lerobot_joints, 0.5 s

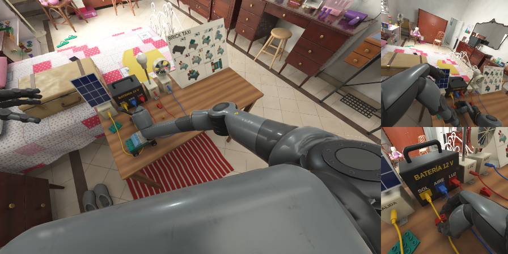R joints 58 5 -91 61 11 -47 152, 602 209 14, 18 66 -73, 87 -45 -19, 8, tips 17 29 123, 25 64 124, 6 44 75, -13 40 66. L joints -67 85 46 110 -23 30 168, 467 389 325, 24 -77 -59, -95 -31 1, 96, tips 17 13 122, 29 -106 123, 6 -107 125, -18 -107 121. Torso joints 676. Camera 115 -15 634, 49 -11 -86, -22 -97 0
{"right_j1.pos": 58.0, "right_j2.pos": 4.6, "right_j3.pos": -90.6, "right_j4.pos": 60.8, "right_j5.pos": 11.2, "right_j6.pos": -46.8, "right_j7.pos": 151.8, "right_grip.pos": 8, "right_thumb_x.pos": 17.1, "right_thumb_y.pos": 29.4, "right_thumb_z.pos": 122.8, "right_index_x.pos": 25.1, "right_index_y.pos": 63.8, "right_index_z.pos": 124.1, "right_middle_x.pos": 5.6, "right_middle_y.pos": 43.8, "right_middle_z.pos": 74.6, "right_ring_x.pos": -13.1, "right_ring_y.pos": 40.2, "right_ring_z.pos": 66.4, "left_j1.pos": -67.5, "left_j2.pos": 85.2, "left_j3.pos": 45.8, "left_j4.pos": 109.9, "left_j5.pos": -22.6, "left_j6.pos": 30.2, "left_j7.pos": 168.3, "left_grip.pos": 100, "left_thumb_x.pos": 16.9, "left_thumb_y.pos": 12.7, "left_thumb_z.pos": 122.0, "left_index_x.pos": 29.1, "left_index_y.pos": -106.0, "left_index_z.pos": 123.5, "left_middle_x.pos": 5.6, "left_middle_y.pos": -106.9, "left_middle_z.pos": 124.6, "left_ring_x.pos": -18.0, "left_ring_y.pos": -107.0, "left_ring_z.pos": 121.0, "t1.pos": 676.0}

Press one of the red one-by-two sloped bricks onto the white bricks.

{"right_j1.pos": 58.0, "right_j2.pos": 4.9, "right_j3.pos": -90.7, "right_j4.pos": 61.1, "right_j5.pos": 11.3, "right_j6.pos": -46.6, "right_j7.pos": 151.5, "right_grip.pos": 0, "right_thumb_x.pos": 17.9, "right_thumb_y.pos": 38.9, "right_thumb_z.pos": 120.7, "right_index_x.pos": 24.4, "right_index_y.pos": 54.3, "right_index_z.pos": 121.5, "right_middle_x.pos": 5.6, "right_middle_y.pos": 43.7, "right_middle_z.pos": 70.6, "right_ring_x.pos": -13.1, "right_ring_y.pos": 40.6, "right_ring_z.pos": 62.9, "left_j1.pos": -67.4, "left_j2.pos": 85.2, "left_j3.pos": 45.8, "left_j4.pos": 109.8, "left_j5.pos": -22.6, "left_j6.pos": 30.3, "left_j7.pos": 168.3, "left_grip.pos": 100, "left_thumb_x.pos": 16.8, "left_thumb_y.pos": 12.6, "left_thumb_z.pos": 122.0, "left_index_x.pos": 29.1, "left_index_y.pos": -105.9, "left_index_z.pos": 123.5, "left_middle_x.pos": 5.6, "left_middle_y.pos": -106.9, "left_middle_z.pos": 124.6, "left_ring_x.pos": -18.0, "left_ring_y.pos": -107.0, "left_ring_z.pos": 121.0, "t1.pos": 675.9}
